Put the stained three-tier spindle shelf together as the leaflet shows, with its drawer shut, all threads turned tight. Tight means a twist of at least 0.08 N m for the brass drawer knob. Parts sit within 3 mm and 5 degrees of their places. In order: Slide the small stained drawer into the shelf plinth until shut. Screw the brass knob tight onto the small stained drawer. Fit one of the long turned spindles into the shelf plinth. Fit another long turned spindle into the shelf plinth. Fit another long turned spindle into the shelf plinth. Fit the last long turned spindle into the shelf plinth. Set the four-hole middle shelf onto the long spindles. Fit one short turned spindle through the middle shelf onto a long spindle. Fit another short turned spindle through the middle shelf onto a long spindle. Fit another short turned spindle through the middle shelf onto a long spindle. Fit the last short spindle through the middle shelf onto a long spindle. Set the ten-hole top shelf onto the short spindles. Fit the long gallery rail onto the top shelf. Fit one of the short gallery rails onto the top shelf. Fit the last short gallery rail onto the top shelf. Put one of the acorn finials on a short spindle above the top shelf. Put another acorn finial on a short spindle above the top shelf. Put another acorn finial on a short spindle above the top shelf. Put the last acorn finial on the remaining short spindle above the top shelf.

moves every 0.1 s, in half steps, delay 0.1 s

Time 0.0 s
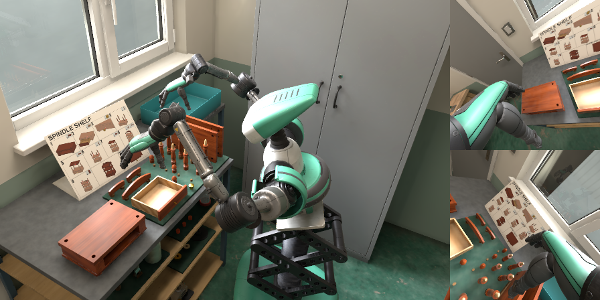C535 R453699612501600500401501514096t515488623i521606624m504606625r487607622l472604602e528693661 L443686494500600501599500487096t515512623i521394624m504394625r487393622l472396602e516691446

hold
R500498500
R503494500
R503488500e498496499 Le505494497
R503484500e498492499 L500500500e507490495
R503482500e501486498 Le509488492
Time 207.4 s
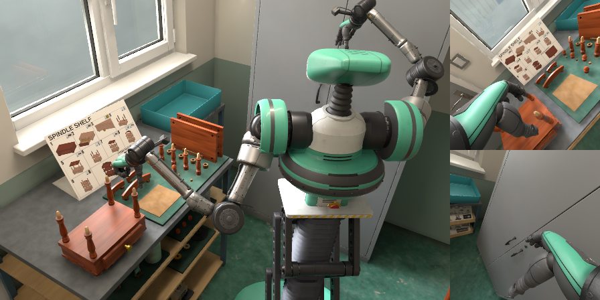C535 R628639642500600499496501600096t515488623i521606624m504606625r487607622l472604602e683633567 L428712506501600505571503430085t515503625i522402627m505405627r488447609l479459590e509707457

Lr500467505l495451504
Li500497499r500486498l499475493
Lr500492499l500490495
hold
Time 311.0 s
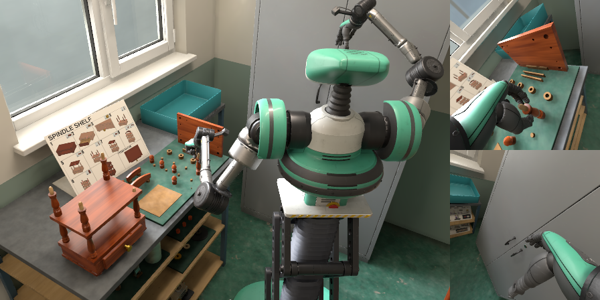C535 R628639643500600499496501600096t515488623i521606624m504606625r487607622l472604602e682633567 L479755596500600500544500410024t516470624i523432625m505431625r490460566l478461560e497719490

Lt501491497i500504499m499504498
Lt501490497i500504499m500504499
Lm500504498
Li499505499
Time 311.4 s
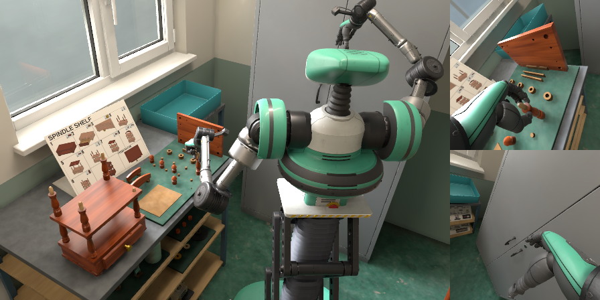C535 R628639643500600499496501600096t515488623i521606624m504606625r487607622l472604602e682633567 L479755596500600500544500410017t516465622i523433625m504434624r490460566l478461560e497719490

hold
hold
L500488500e493494499
L498474499e487492500
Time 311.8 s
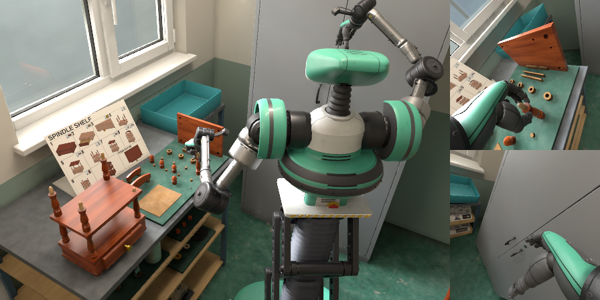C535 R628639643500600499496501600096t515488623i521606624m504606625r487607622l472604602e682633567 L479754596500600500544500410017t516465623i523433625m504435623r490460566l478461560e496718490

L497450495
L493434487500500500500
L480428471503500503500
L465436454506498502500
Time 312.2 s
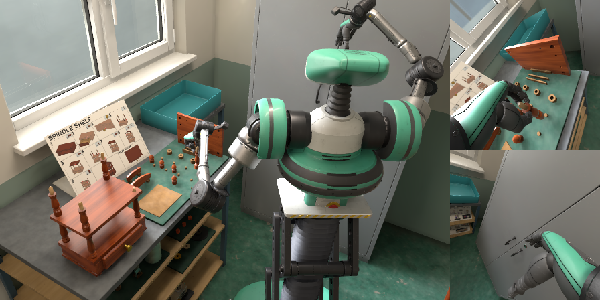C535 R628639643500600499496501600096t515488623i521606624m504606625r487607622l472604602e682633567 L478744595499600501544501410017t516465623i523433625m504435623r490460566l478461560e494717490

L452446436506498502500
L442454422507498503500
L440458416507496503500
L442458412506494502500
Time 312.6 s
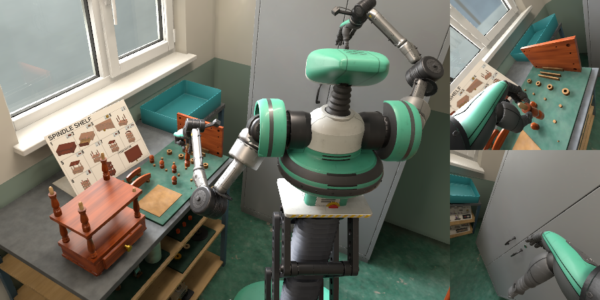C535 R628639643500600499496501600096t515488623i521606624m504606625r487607622l472604602e682633567 L467733581497600506546507411017t516465623i523433625m504435623r490460566l478461560e495714480

L446458411503492503500
L452456410502490501500
L456454408501488498500
L460454406500488497500
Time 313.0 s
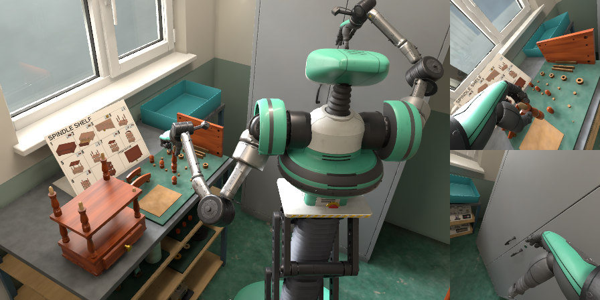C535 R628639643500600499496501600096t515488623i521606624m504606625r487607622l472604602e682633567 L455723561496599510552511415017t516465623i523433625m504435623r490460566l479461560e503711466

L464454404498484496500
L468450405497482495500
L470448407497480495500
L469446408495478493500e500478477
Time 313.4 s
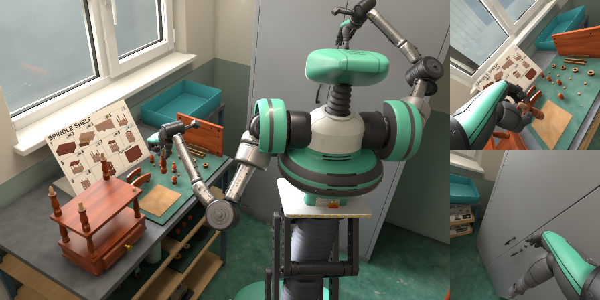C535 R628639643500600499496501600096t515488623i521606624m504606625r487607622l472604602e682633567 L448714543497600509560509421017t516465623i523433625m504435623r490460566l478461560e507709461

L463444412494476495500
L461440415494476495500
L457436419495474496500
L453436424495472496500
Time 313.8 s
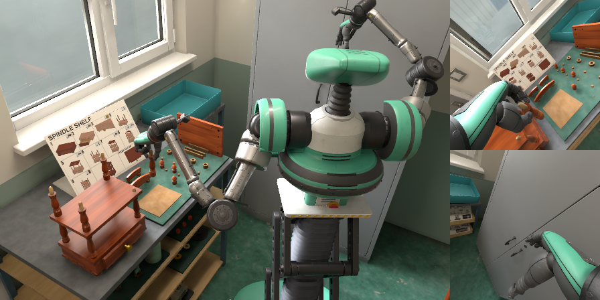C535 R628639643500600499496501600096t515488623i521606624m504606625r487607622l472604602e682633567 L440700523499600505574504433017t516465623i523433625m504435623r490460566l479461560e504704457

L454444432494474498500
L458456443494476498500
L465476454494480501500
L472494465496484499500
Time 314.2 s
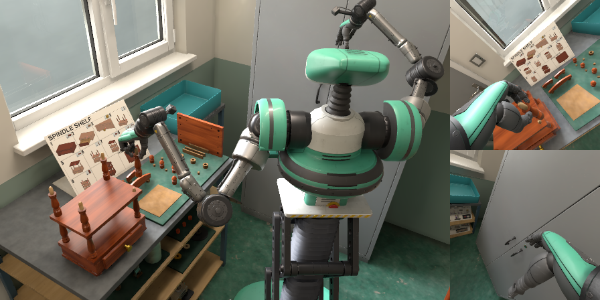C535 R628639643500600499496501600096t515488623i521606624m504606625r487607622l472604602e682633567 L431691511500600502585501447017t516465623i523433625m504435623r490460566l478461560e499698456

L480518477497490500500
L488534486497494500500
L495536493
L498528499500498500500
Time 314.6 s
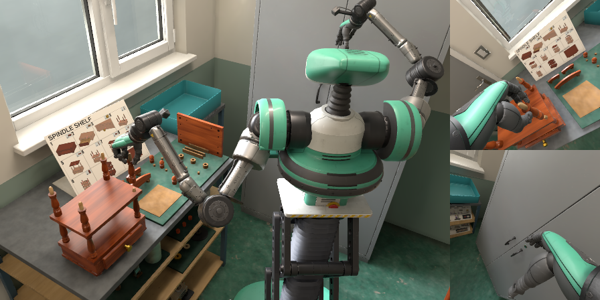C535 R628639643500600499496501600096t515488623i521606624m504606625r487607622l472604602e682633567 L428695507500600500587500451017t516465623i523433625m504435623r490460566l478461560e501699455

hold
hold
L500500500
hold
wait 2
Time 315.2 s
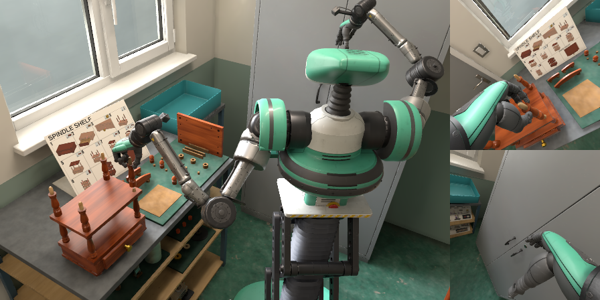C535 R628639643500600499496501600096t515488623i521606624m504606625r487607622l472604602e682633567 L428698507500600500587500452017t516465623i523433625m504435623r490460566l479461560e503700455

hold
L500500500
L501504498503500500500
L503508497504500501500
L501510496506500502500
L501512496506500502500
L503512497504500501500
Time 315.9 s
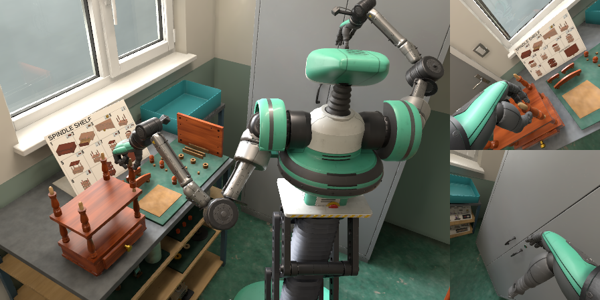C535 R628639643500600499496501600096t515488623i521606624m504606625r487607622l472604602e682633567 L428700506499600503587502452017t516465623i523433625m504435623r490460566l479461560e506703455

L501510498503500500500
L500510500
L500512500
L500512500
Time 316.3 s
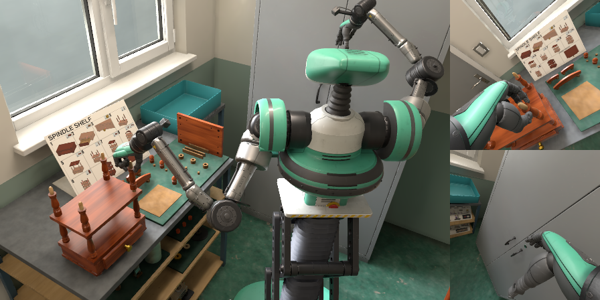C535 R628639643500600499496501600096t515488623i521606624m504606625r487607622l472604602e682633567 L429702506499600505587503452017t516465623i523433625m504435623r490460566l479461560e507704455

L500510500
L500510500
L500510500
L500508500
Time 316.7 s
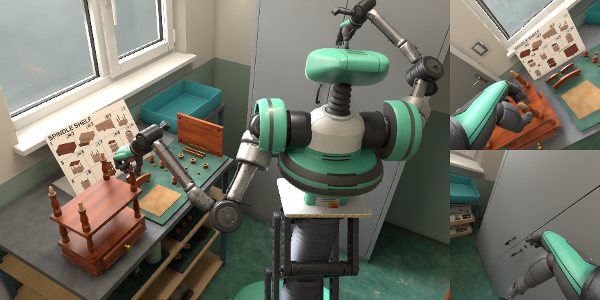C535 R628639643500600499496501600096t515488623i521606624m504606625r487607622l472604602e682633567 L428705506499600505587503452017t516465623i523433625m504435623r490460566l478461560e509705455

L500500500
L500498500
hold
hold
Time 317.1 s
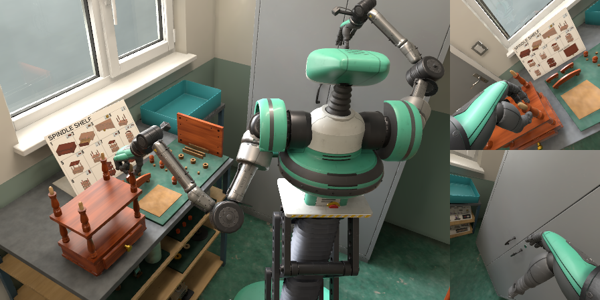C535 R629639643500600499496501600096t515488623i521606624m504606625r487607622l472604602e682633567 L429705506499600505587503452017t516465622i523433625m504435623r490460566l479461560e509705455

hold
hold
hold
L500502500
L500506500
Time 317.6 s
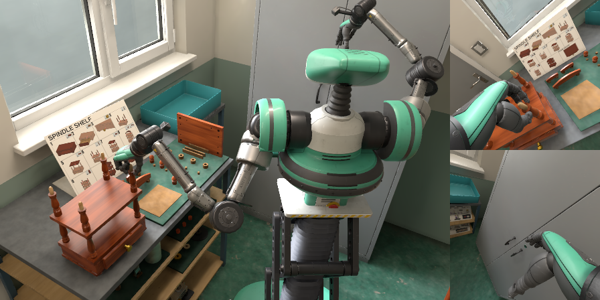C535 R628639643500600499496501600096t515488623i521606624m504606625r487607622l472604602e682633567 L429705506499600505587503452017t516465622i523433625m504435623r490460566l479461560e509705455

L500508500
L500498500
hold
hold
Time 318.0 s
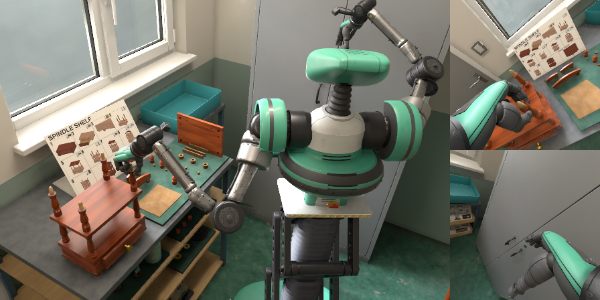C535 R628639643500600499496501600096t515488623i521606624m504606625r487607622l472604602e682633567 L429705506499600505587503452014t516463622i523434624m504435623r490460566l479461560e509705455

hold
hold
hold
L500502500t500496498i500503499m500502499
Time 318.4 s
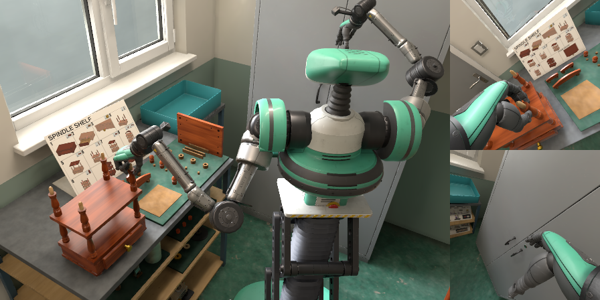C535 R628639643500600499496501600096t515488623i521606624m504606625r487607622l472604602e682633567 L429705506499600505587503452014t516463622i523434624m504435623r490460566l479461560e509705455

Lt500499500i500501500m500501500
Lt500501500i500499500m500499500
L501502498t500501500i500498500m500498500
Lt500502500i500498500m500498500
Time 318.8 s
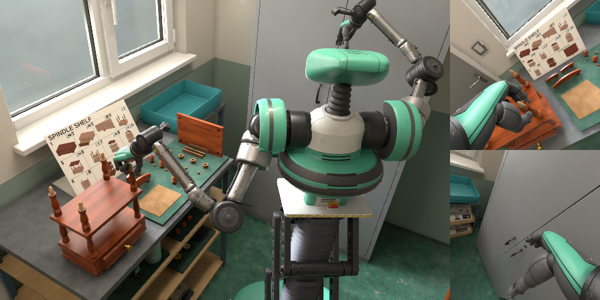C535 R628639643500600499496501600096t515488623i521606624m504606625r487607622l472604602e682633567 L428706506499600505587503452016t516465622i523433624m504434623r490460566l479461560e509705455

L500502500t500502500i500497500m500497500
Lt500504500i500497500m500496500
L500502500
Lt500507501m501498501
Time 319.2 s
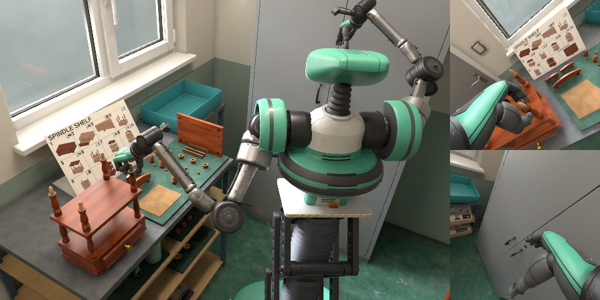C535 R628639643500600499496501600096t515488623i521606624m504606625r487607622l472604602e682633567 L429706506499600505587503452023t516468622i523430624m504431623r490460566l478461560e509705455

Lt499508502i500499501m502498502
Lt499508502
Lt499506501i501499500m501499501
Li501499500m501499501
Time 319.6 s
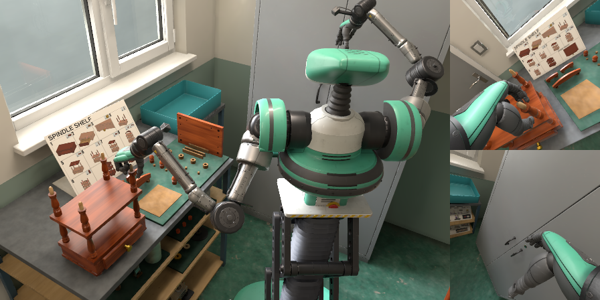C535 R628639643500600499496501600096t515488623i521606624m504606625r487607622l472604602e682633567 L429706506499600505587503452034t515477624i523428625m506428625r490460566l479461560e509705455

hold
L500498500t500503500i500497500m500497500
L500490500i500498500m500498500
L500478500
L500456500
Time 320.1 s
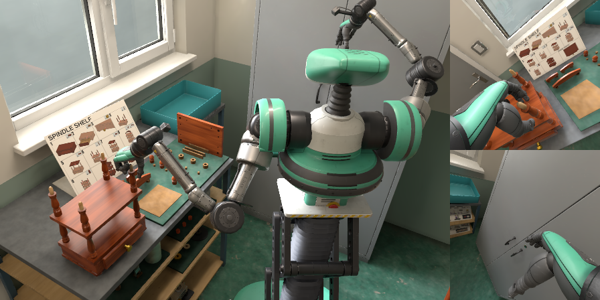C535 R628639643500600499496501600096t515488623i521606624m504606625r487607622l472604602e682633567 L429705506499600505587503452040t515480624i524426625m506426625r490460566l478461560e509705455

L499438502
L500430500
L500432500
L500448500
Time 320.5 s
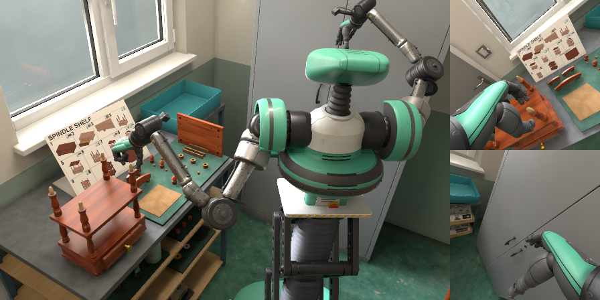C535 R628639643500600499496501600096t515488623i521606624m504606625r487607622l472604602e682633567 L429693506499600505587503452041t515481624i524425625m506425625r490460566l478461560e501699455

L500466500
L498484499
hold
hold
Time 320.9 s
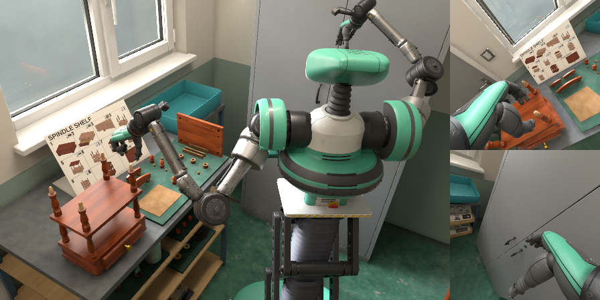C535 R628639643500600499496501600096t515488623i521606624m504606625r487607622l472604602e682633567 L428686506499600505587503452041t515481624i524425625m506425625r490460566l478461560e498697456

hold
Lt500501501i500498501
Lt500508502i499491502m500495501r500501505l501500501
Lt500518501i498482501m499484501r499499525l501503513
Lt500525499i498475499m498477501r496473550l499491537
Lt500523497i498482498m498476499r498442548l493458546
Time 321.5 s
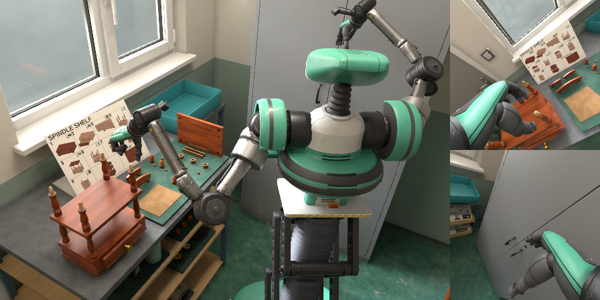C535 R628639643500600499496501600096t515488623i521606624m504606625r487607622l472604602e682633567 L428686506499600505587503452058t515490626i523415627m506419626r490462576l479463564e498697456

Li499489497m499484498r499443526l492438527
Lr500461504l495450504
Lr500483498l499474493
Lm500499500l500490496
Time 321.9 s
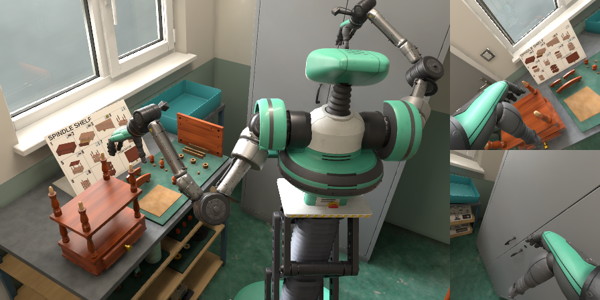C535 R628639643500600499496501600096t515488623i521606624m504606625r487607622l472604602e682633567 L428686506499600505587503452096t515512623i521399626m504394625r488398623l472403606e498697456

L502502504502502501500t500495502i500503500m500507501r500505499l500508504
L504506514500504503500t500489502i500508500m500512501r500511499l500508504
L506516531496508505500t500489501i500507499m500512500r500511500l501509504
L507530552492512509500t500489500i500505498m500511499r500511500l501509502
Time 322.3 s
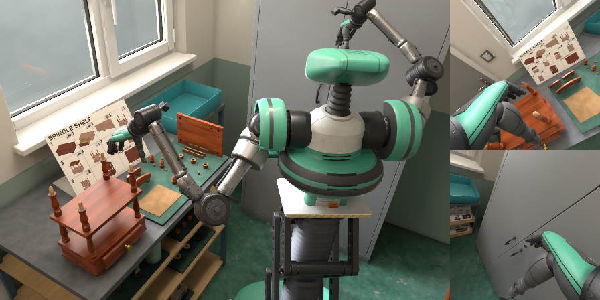C535 R628639643500600499496501600096t515488623i521606624m504606625r487607622l472604602e682633567 L429687508498600505586504450086t515506624i521406627m504403626r487403621l472406608e498698456

L509542572490518512500i500507499m500511500r500512500l500512501
L511550588487524516500i500511500m500512500r500512500l500512500
L514556598488526518500t500497498i500512500m500512500r500512500l500511500
L515558602488526518500t500491500i500512500m500512500r500512500l500505500e492500507
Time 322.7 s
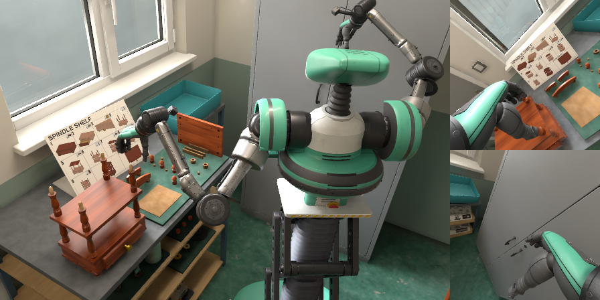C535 R628639643500600499496501600096t515488623i521606624m504606625r487607622l472604602e682633567 L430695521491600499580507440066t515496625i521415625m504416625r487416622l473419609e499700457

L518558602488526518500t500488500i500512500m500511500r500510500l500505500
L517558601488528518500t500488500i500505500m500505500r500505500l500503500
L518560599488528521500t500489500i500504500m500503500r500503500
L522558597488526521500t500499500
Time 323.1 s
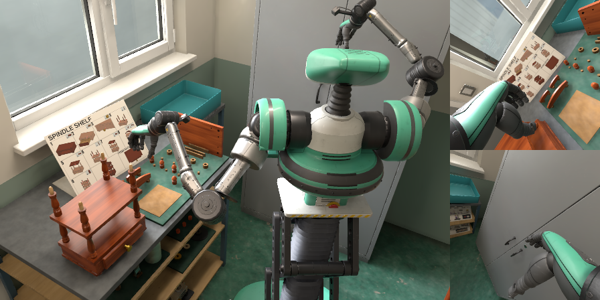C535 R628639643500600499496501600096t515488623i521606624m504606625r487607622l472604602e682633567 L433707541477597493566510425041t515485624i521429625m504429625r487429622l473427609e495699460

L530556591490526522500t501496499i500506499m500503499
L536554583490526522500t500496500i500501500m500501500e473490517
L545554575490524525500t500497500i500501500
L551552567490524528500t500494499i500502500m500501500
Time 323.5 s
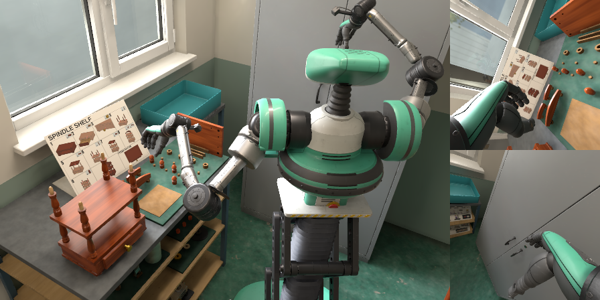C535 R628639643500600499496501600096t515488623i521606624m504606625r487607622l472604602e682633567 L439720562458590490547512412032t515478624i521432625m504431625r487430622l473428609e488698465

L558550562492524529500t500499500i500499500m499500500
L566550555493524531500t500499500
L572548550495522532500m500499500
L573548546495522532500e489510527
